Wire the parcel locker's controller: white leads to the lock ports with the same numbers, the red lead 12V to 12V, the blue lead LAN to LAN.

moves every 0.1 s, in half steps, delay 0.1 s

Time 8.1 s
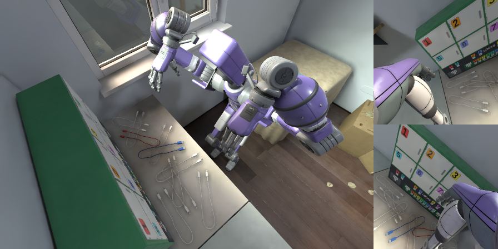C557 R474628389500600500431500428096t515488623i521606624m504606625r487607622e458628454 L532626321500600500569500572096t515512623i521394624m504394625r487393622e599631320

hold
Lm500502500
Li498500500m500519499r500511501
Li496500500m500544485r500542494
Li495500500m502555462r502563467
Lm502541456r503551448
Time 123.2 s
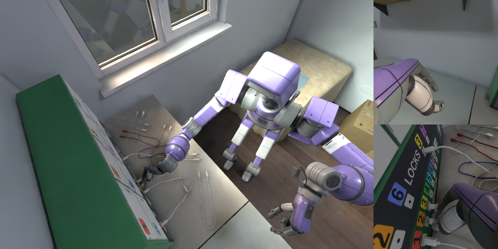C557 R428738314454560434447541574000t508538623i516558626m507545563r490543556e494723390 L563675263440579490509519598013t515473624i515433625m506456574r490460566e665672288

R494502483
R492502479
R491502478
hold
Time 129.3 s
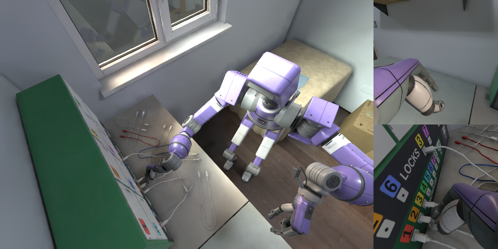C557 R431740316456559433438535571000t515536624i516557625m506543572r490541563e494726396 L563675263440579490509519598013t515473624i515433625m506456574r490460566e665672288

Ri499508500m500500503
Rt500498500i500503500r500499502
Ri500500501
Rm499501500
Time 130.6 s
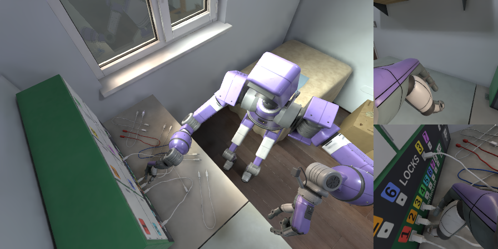C557 R435735320461559430433533566012t515528624i515565625m506544575r490540566e492726403 L563675263440579491509519598013t515473624i515433625m506456574r490460566e665672288

R524466521505466506500
R527466518505464506500
R528464515506464508500
R530464511505464509500
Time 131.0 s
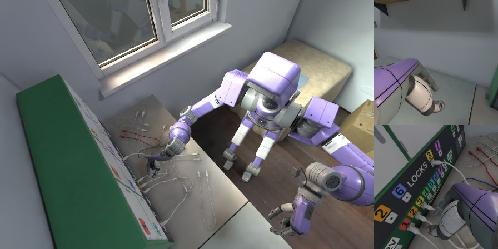C557 R440729324474560425418528551011t515528624i515565625m507543574r490540566e490724412 L563675263440579491509519598013t515473624i515433625m506456574r490460566e665672288

R535470507504464507500e486478547
R539476502504464507500e487478545
R542484499504464507500
R546494497502464508500
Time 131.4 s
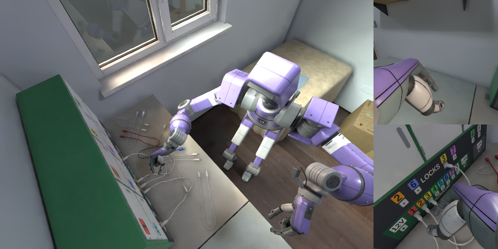C557 R448723325490562422406521528011t515528624i515565625m507543574r490540566e487720422 L563675263440579491509519598013t515473624i515433625m506456574r490460566e665672288

R546502494502464508500
R545508491502464508500
R542512490500464509500
R541516488500462509500
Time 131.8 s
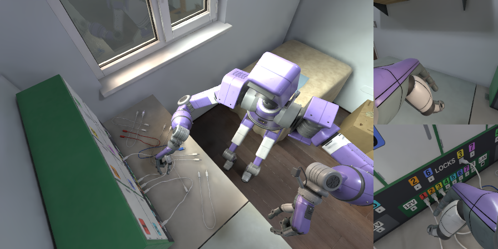C557 R460724323509563423401514500011t515528624i515565625m507543574r490540566e487718431 L563675263440579490509519598013t515473624i515433625m506456574r490460566e665672288

R539518489500464509500
R538522487497464508500e498484523
R540524486497464508500
R538526487497464508500
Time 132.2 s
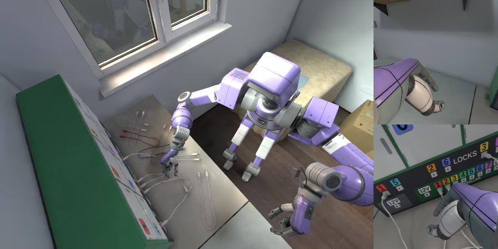C557 R469728321525563427404507473011t515528624i515565625m507543574r490540566e487715436 L563675263440579490509519598013t515473624i515433625m506456574r490460566e665672288

R535526489497466508500
R531528491497470508500
R525528492498474505500
R515530495497480504500
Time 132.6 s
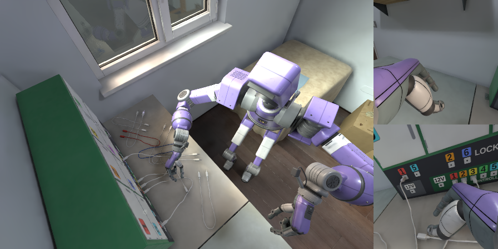C557 R476734319537564433412501452011t515528624i515565625m507543574r490540566e487714438 L563675263440579490509519598013t515473624i515433625m506456574r490460566e665672288

R507528496499488503500
R502518499
hold
hold
